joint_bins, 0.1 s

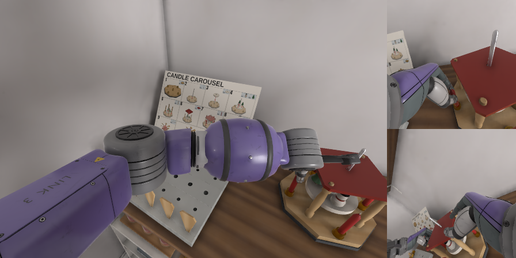R joints 1 58 38 85 139 -58 3, 437 -456 1020, 32 93 -18, 95 -33 1, 15, tips 15 26 125, 15 68 126, 7 43 74, -10 41 66. L joints 103 -5 -89 76 40 -65 92, 540 -232 916, -2 -35 -94, -100 8 0, 2, tips 15 -35 124, 16 -59 125, 7 -45 63, -10 -43 56. Torso joints 419. Base. Head 9 36. Camera 177 13 1315, 80 12 -59, 15 -99 0

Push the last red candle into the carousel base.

128 128 128 128 128 128 128 40 128 128 128 128 128 128 128 128 128 128 128 128 127 128 128 127 127 128 128 0 128 128 128 128 128 128 128 128 128 128 128 128 128 128 128 128 128 128
